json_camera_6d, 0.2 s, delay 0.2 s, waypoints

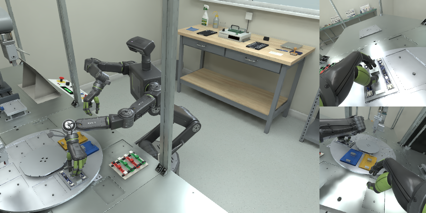R -398 36 1535, 13 97 20, -76 23 -60, 26, tips 15 26 125, 24 67 126, 7 67 125, -10 40 66, -21 39 59. L -419 315 1229, -17 97 17, -73 -24 64, 25, tips 15 -27 124, 23 -67 126, 6 -66 125, -10 -40 66, -21 -39 59. Base. Camera 939, 2 -86 -52
{"right": {"position": [-0.398, 0.036, 1.535], "rotation": [0.631, 0.068, -0.772, -0.764, 0.228, -0.604], "gripper": 0.026, "thumb": [0.015, 0.026, 0.125], "index": [0.024, 0.067, 0.126], "middle": [0.007, 0.067, 0.125], "ring": [-0.010, 0.040, 0.066], "little": [-0.021, 0.039, 0.059]}, "left": {"position": [-0.419, 0.315, 1.229], "rotation": [-0.658, 0.011, -0.753, -0.733, -0.239, 0.637], "gripper": 0.025, "thumb": [0.015, -0.027, 0.124], "index": [0.023, -0.067, 0.126], "middle": [0.006, -0.066, 0.125], "ring": [-0.010, -0.040, 0.066], "little": [-0.021, -0.039, 0.059]}, "base": [0.000, 0.000, 0.000]}

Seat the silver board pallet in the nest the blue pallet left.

{"right": {"position": [-0.399, 0.036, 1.535], "rotation": [0.631, 0.068, -0.772, -0.764, 0.228, -0.604], "gripper": 0.027, "thumb": [0.015, 0.026, 0.125], "index": [0.024, 0.068, 0.126], "middle": [0.007, 0.068, 0.125], "ring": [-0.010, 0.040, 0.066], "little": [-0.022, 0.039, 0.060]}, "left": {"position": [-0.420, 0.314, 1.228], "rotation": [-0.658, 0.011, -0.753, -0.733, -0.239, 0.637], "gripper": 0.012, "thumb": [0.015, -0.033, 0.124], "index": [0.024, -0.059, 0.125], "middle": [0.006, -0.059, 0.125], "ring": [-0.010, -0.040, 0.066], "little": [-0.022, -0.040, 0.058]}, "base": [0.000, 0.000, 0.000]}
